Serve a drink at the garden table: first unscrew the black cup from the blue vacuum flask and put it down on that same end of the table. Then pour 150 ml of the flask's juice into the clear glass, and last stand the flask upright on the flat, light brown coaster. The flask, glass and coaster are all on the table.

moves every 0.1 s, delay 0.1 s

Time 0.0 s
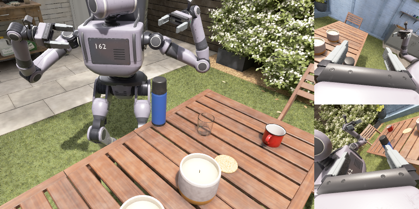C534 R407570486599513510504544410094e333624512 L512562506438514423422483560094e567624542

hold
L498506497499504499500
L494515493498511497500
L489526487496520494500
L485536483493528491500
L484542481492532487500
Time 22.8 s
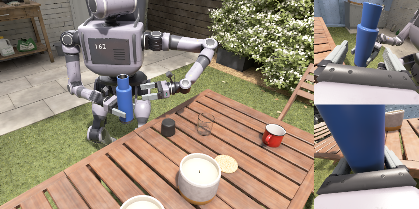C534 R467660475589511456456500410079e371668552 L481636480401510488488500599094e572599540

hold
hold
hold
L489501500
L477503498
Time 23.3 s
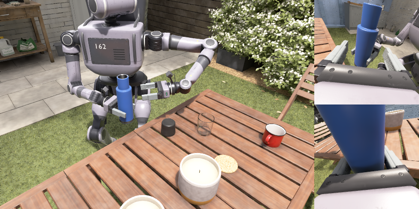C534 R467660475589511456456500410079e371668552 L479636480401510488488500599094e572599539

L468505496e492503473
L463505494e490504470
L460505494
L461505495
L468504496
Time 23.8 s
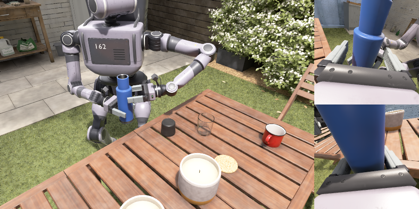C534 R467660475589511456456500410079e371668552 L459639478401510489489500599094e566603524

L478503497
L489502498
hold
hold
L500500501500500500461
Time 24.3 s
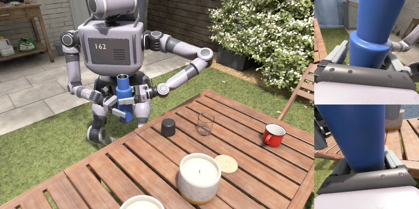C534 R467660475589511456456500410079e371668552 L453640477401510488488500599094e563605519

hold
hold
hold
hold
hold
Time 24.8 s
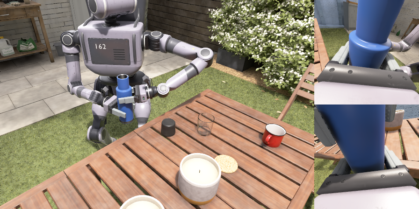C534 R467660475589511456456500410079e371668552 L453640477401510488488500599076e563605519

hold
hold
R500499500500500500515
hold
hold
hold
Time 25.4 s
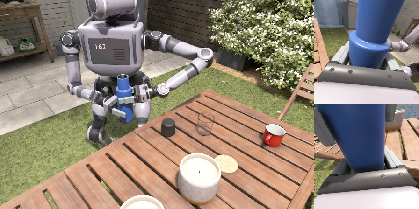C534 R467659475589510456456500410091e371668552 L453640477401510488488500599076e563605519

hold
hold
hold
hold
L500498500
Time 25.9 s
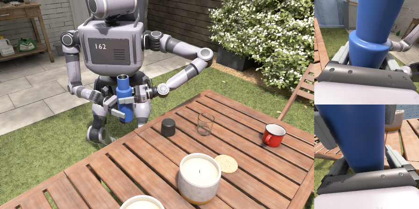C534 R467660475589511456456500410094e371668552 L453640477401510488488500599076e563605519

hold
R499502500
hold
R500501500
hold
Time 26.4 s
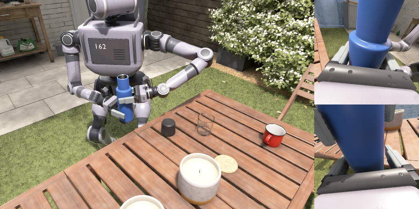C534 R466660475589511456456500410094e371668552 L453640477401510488488500599076e563605519

hold
R489500506
R476500512
R464499518501500502500
R459497521503500505500 L502499500
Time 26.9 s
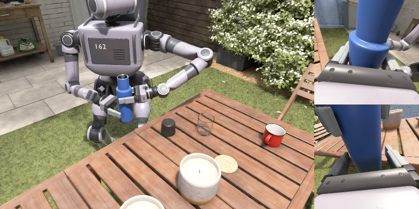C534 R457660480589512456456500410094e362668557 L453640477401510488488500599076e563605519

R460494521505500509500 L512498500503497500500
R464493519506500513500 L525496499505492501500
R471493514506500512500 L540495498507488502500
R480495509505501509500 L551495497509485503500
R490498504503500505500 L558493497511483504500
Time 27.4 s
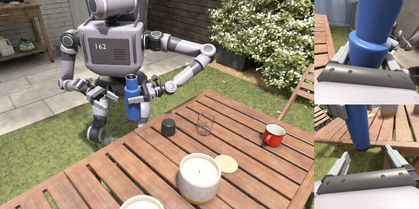C534 R440657488585532458455500411094e352666563 L469639476404510473472489596076e570602534

R497499502501500502500 L560492498511483505500
L559493497510483505500
R500500500 L559494497510483506500
L561493497510482507500e501488544
L561494497510482508500e497491539
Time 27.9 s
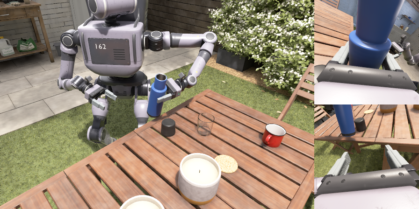C534 R439657489584534458455500411094e351666563 L502636474416510446446468578076e574593560

L561496497511483510500e496493531
L559500497512484512500
L551505495514486515500
L541512493516490517500
L526516492515495518500
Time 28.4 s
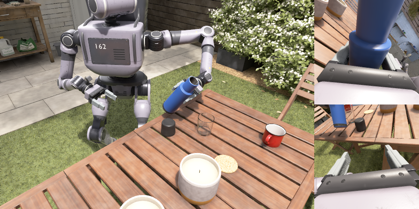C534 R439657489584534458455500411094e351666563 L530638472431508428440438550076e573590570

L516518493514497518500
L509515495512499515500
L505510496509500510500
L502505498505500505500
hold
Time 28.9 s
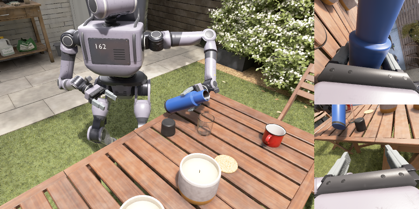C534 R439657488584534458455500411094e351666563 L536645470432506427454419536076e574592563

hold
hold
hold
R500499500 L499498500
hold
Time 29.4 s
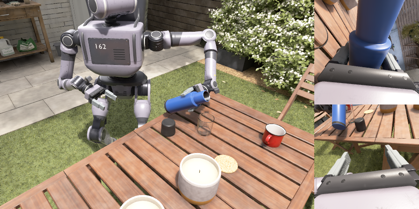C534 R439657488584534458455500411094e351666563 L536645470432507427454419536076e574592563

R500499500
hold
hold
L499502501502500504500
L498507502504500506500
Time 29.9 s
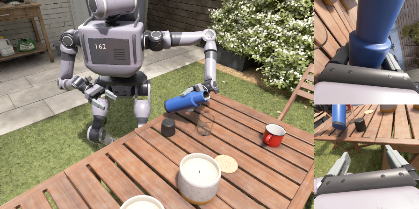C534 R439657488584534458455500411094e351666563 L536645470432506427455418535076e574592562

L497512502506500508500
L497514502507500509500
L497516502508500510500
L498516502508500510500
L498515502508500510500
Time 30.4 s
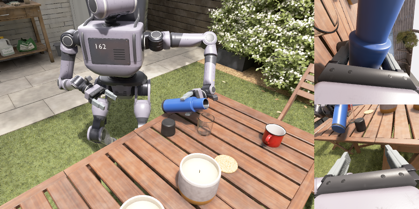C534 R439657488584534458455500411094e351666563 L534653471431504428469408524076e574595556

L498512502507501509500
L499504501506500508500
L499497500506500507500
L500493500505500506500
L500493500504500506500
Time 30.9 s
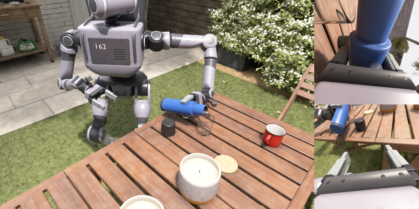C534 R439657488584534458455500411094e351666563 L534656471431503428482403514076e574596554

L500494501504500505500
L500494501503500505500
L500494500503500504500
L500495500503500504500
L500495500502500503500
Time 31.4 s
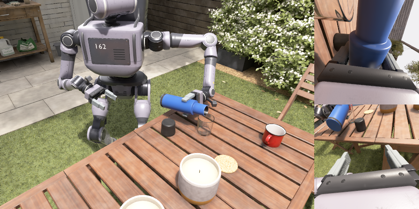C534 R439657488584534458455500411094e351666563 L534653471431502428489401509076e574595555

L500496500502500503500
L500496500502501503500
L500496500502500503500
L500497500502500503500
L500497500
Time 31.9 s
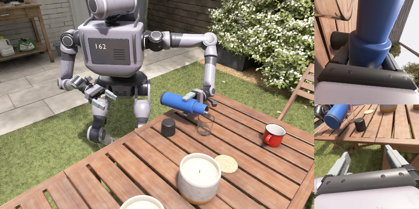C534 R439657488584534458455500411094e351666563 L534652471430501428493400506076e574595556

hold
L500498500501500501500
hold
hold
hold
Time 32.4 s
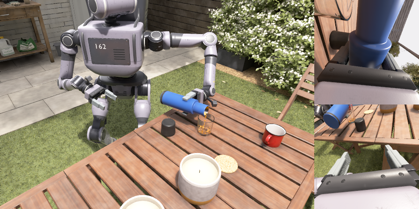C534 R439657488584534458455500411094e351666563 L534652471430501429494400505076e574595556

hold
hold
hold
hold
hold
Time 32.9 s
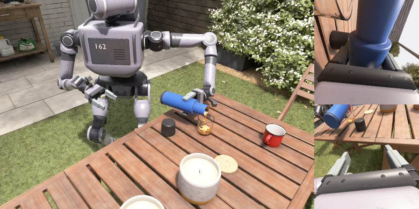C534 R439657488584534458455500411094e351666563 L534652471430501429494400505076e574595556

hold
hold
hold
hold
hold
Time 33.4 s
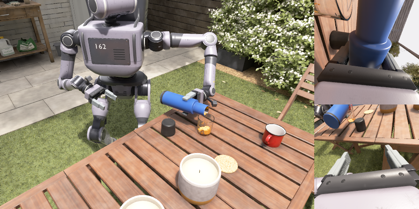C534 R439657488584534458455500411094e351666563 L534652471430501429494400505076e574595556

hold
hold
hold
hold
hold
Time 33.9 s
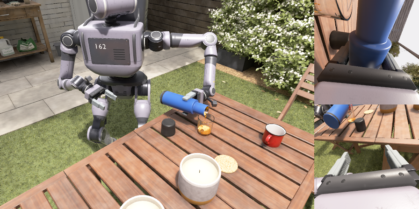C534 R439657488584534458455500411094e351666563 L534652471430501429494400505076e574595556

hold
L500498500501500501500
L500497500501500502500
L500497500501500502500
L500498500502500502500
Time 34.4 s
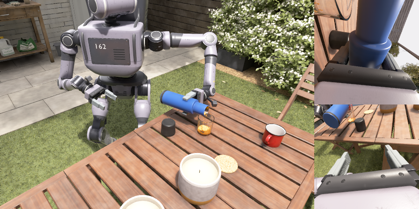C534 R439657488584534458455500411094e351666563 L534651471430500429495400504076e574595556

L500498500
L499497500501500502500
L499497500501500502500
L500497500
L500498500501500502500
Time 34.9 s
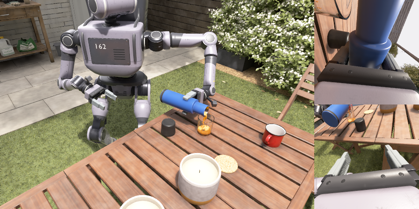C534 R439657488584534458455500411094e351666563 L534650471430500428497400502076e574595556

L500498500
L500498500502500502500
L500497500
hold
L500498500
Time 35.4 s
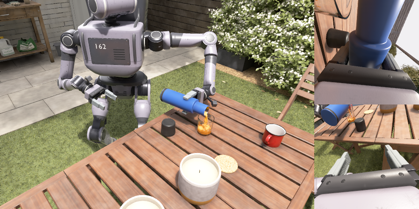C534 R439657488584534458455500411094e351666563 L534650471430500428499400501076e574594557

hold
hold
hold
hold
hold
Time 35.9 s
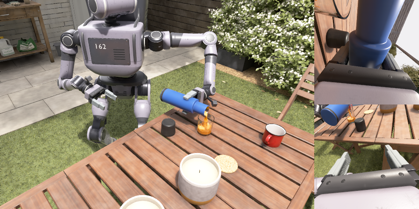C534 R439657488584534458455500411094e351666563 L534650471430500428499400501076e574594557

hold
hold
hold
hold
hold
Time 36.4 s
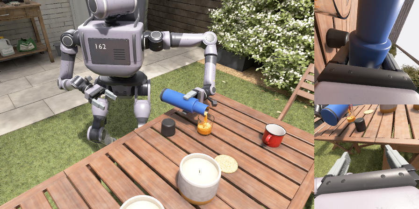C534 R439657488584534458455500411094e351666563 L534650471430500428499400501076e574594557

hold
hold
hold
hold
hold
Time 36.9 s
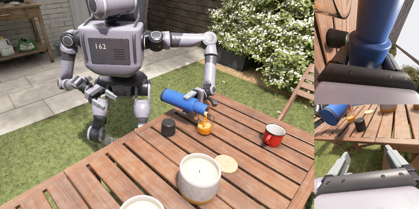C534 R439657488584534458455500411094e351666563 L534650471430500428499400501076e574594557

hold
hold
hold
hold
hold
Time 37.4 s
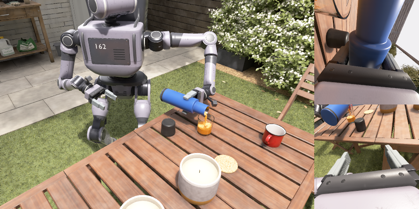C534 R439657488584534458455500411094e351666563 L534650471430500428499400501076e574594557

hold
hold
L500498500501500502500
hold
hold
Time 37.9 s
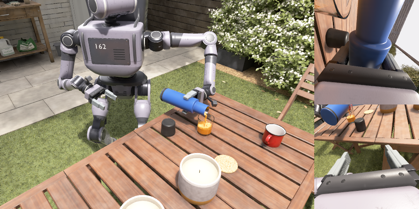C534 R439657488584534458455500411094e351666563 L534649471430500428500400500076e574594557

hold
hold
hold
hold
hold
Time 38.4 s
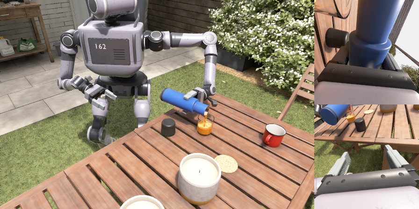C534 R439657488584534458455500411094e351666563 L534649471430500428500400500076e574594557

hold
hold
hold
hold
hold
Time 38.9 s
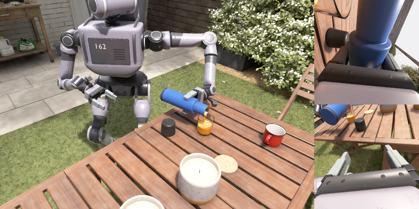C534 R439657488584534458455500411094e351666563 L534649471430500428500400500076e574594557

hold
hold
hold
hold
hold
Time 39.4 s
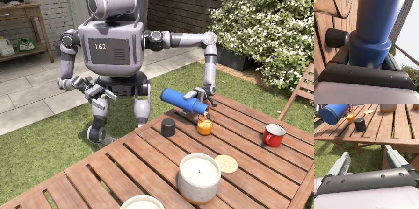C534 R439657488584534458455500411094e351666563 L534649471430500428500400500076e574594557

hold
hold
hold
hold
hold
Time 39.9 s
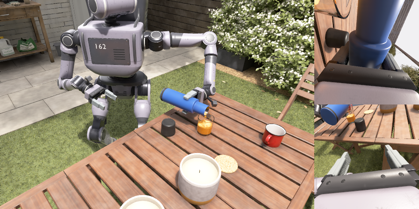C534 R439657488584534458455500411094e351666563 L534649471430500428500400500076e574594557

hold
hold
hold
hold
hold
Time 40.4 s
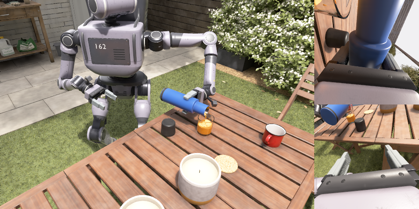C534 R439657488584534458455500411094e351666563 L534649471430500428500400500076e574594557

hold
hold
hold
L499502501498500498500
L499506501496500494500
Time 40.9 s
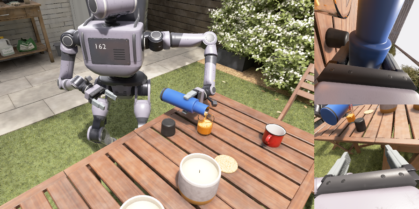C534 R439657488584534458455500411094e351666563 L534650471430500428499400502076e574594557

L499511501493500491500
L499514501491500489500
L499513500491499488500
L500509500491499488500
L500498500491500489500
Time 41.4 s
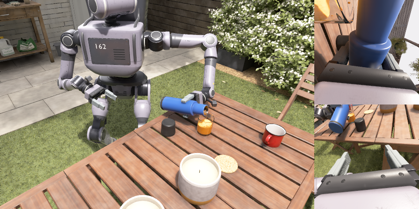C534 R439657488584534458455500411094e351666563 L534656471431503428478404518076e574596553

L501487499492500490500
L501487499496500494500
L500494500
hold
L500499500500500501500
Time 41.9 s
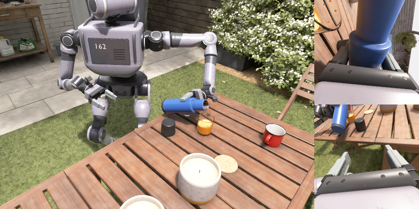C534 R439657488584534458455500411094e351666563 L534653471431504428468408525076e574594557

hold
hold
hold
hold
hold
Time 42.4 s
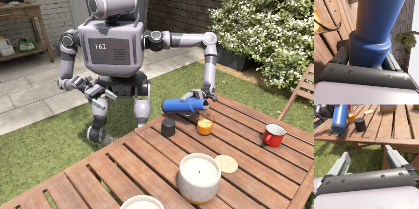C534 R439657488584534458455500411094e351666563 L534653471431504428468409525076e574595556

hold
hold
hold
hold
hold
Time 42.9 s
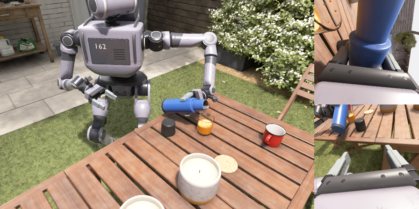C534 R439657488584534458455500411094e351666563 L534653471431504428468409525076e574595556

hold
hold
hold
hold
hold
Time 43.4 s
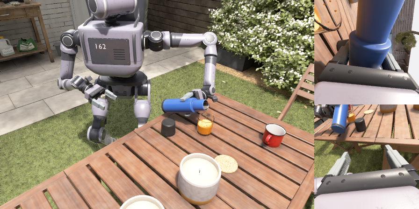C534 R439657488584534458455500411094e351666563 L534653471431504428468409525076e574595556

hold
hold
hold
hold
hold
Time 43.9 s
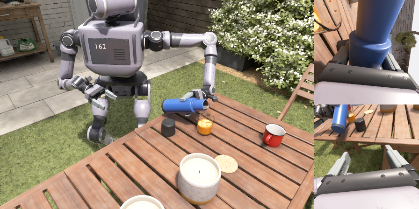C534 R439657488584534458455500411094e351666563 L534653471431504428468409525076e574595556

hold
hold
hold
hold
hold
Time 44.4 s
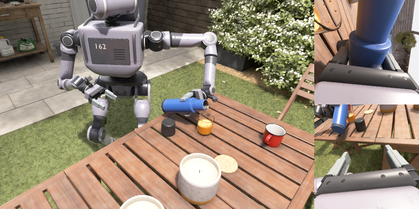C534 R439657488584534458455500411094e351666563 L534653471431504428468409525076e574595556

hold
hold
hold
hold
hold
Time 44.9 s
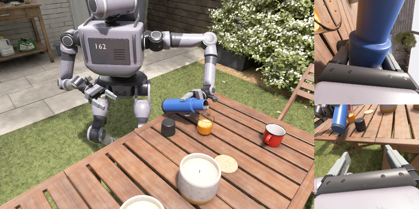C534 R439657488584534458455500411094e351666563 L534653471431504428468409525076e574595556

hold
hold
hold
hold
hold
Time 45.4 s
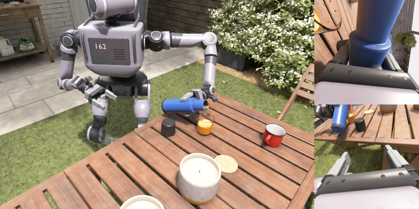C534 R439657488584534458455500411094e351666563 L534653471431504428468409525076e574595556

hold
hold
hold
L500487500498500497500
L500474500495500494500
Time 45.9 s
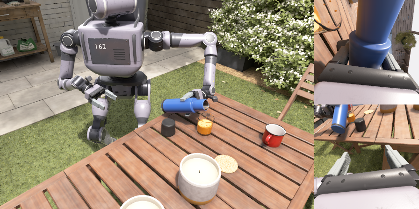C534 R439657488584534458455500411094e351666563 L534651471431505428467409526076e574594558

L501459500492500491500e498490530
L502451498491500488500
L506446492489498486500
L510449484488497485500
L516459470487495484500
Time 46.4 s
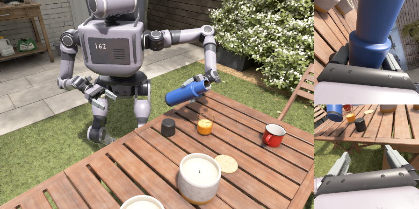C534 R439657488584534458455500411094e351666563 L537626467434508425446427541076e572588572

L522473458488493485500
L526485449490492486500
L527493448492491487500
L527500447492491487500
L527506447493490487500
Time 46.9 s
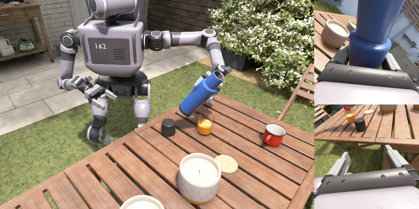C534 R439657488584534458455500411094e351666563 L550619441447509415423454543076e574593556

L527513448493490486500
L526518449493490485500
L526523451494491486500
L524526453495491486500
L523527456496491486500
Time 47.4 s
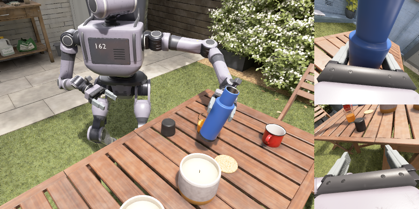C534 R439657488584534458455500411094e351666563 L564629414465510407407482533076e570601533

L521526459497492487500
L517519469498494490500
L511514478499495493500
L506507489499497496500
hold
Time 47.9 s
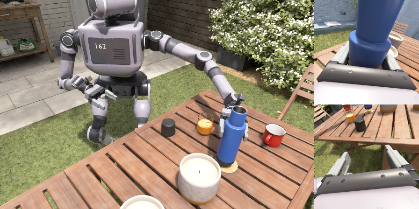C534 R439657488584534458455500411094e351666563 L571639399476511404403499524076e560609516

L501499500
L500499500
hold
hold
L500499500500500499500
